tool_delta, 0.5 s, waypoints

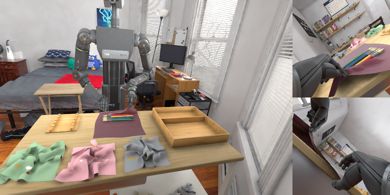R -253 499 932, 22 42 -88, 11 -91 -41, 39, tips 13 12 105, 18 65 105, 3 64 105, -10 63 102, -23 66 92. L -87 449 941, -5 88 -46, -22 44 87, 0, tips 8 -50 101, 18 -39 104, 5 -63 104, -9 -36 47, -18 -35 43. Base. Camera 499, 3 37 93, 100 -8 0

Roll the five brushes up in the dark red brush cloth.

R500500501499501500483t500508500i500490500m500490500r500490500l500490500 L500500500t506491496i498509496m500500500r500500500l501501501 B500500500
